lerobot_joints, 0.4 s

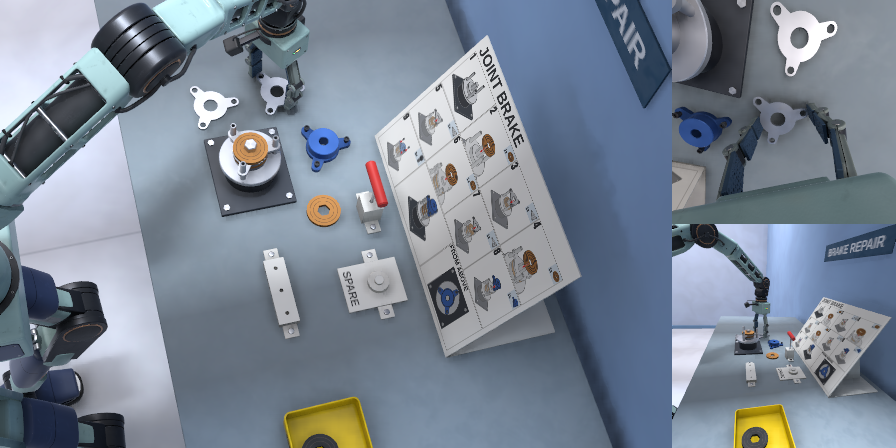R joints -21 57 19 70 -19 56 12, 563 325 848, 0 1 -100, -51 86 1, 79. Torso joints 353. Base. Camera 278 -641 2384, 19 39 -90, 96 -25 9
{"j1.pos": -20.5, "j2.pos": 57.0, "j3.pos": 19.1, "j4.pos": 69.8, "j5.pos": -18.9, "j6.pos": 55.8, "j7.pos": 11.6, "grip.pos": 57, "t1.pos": 352.7, "forward.pos": 0.0, "left.pos": 0.0, "turn_left.pos": 0.0}

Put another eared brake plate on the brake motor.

{"j1.pos": -18.3, "j2.pos": 48.1, "j3.pos": 20.4, "j4.pos": 73.3, "j5.pos": -16.9, "j6.pos": 61.1, "j7.pos": 10.1, "grip.pos": 48, "t1.pos": 352.8, "forward.pos": 0.0, "left.pos": 0.0, "turn_left.pos": 0.0}
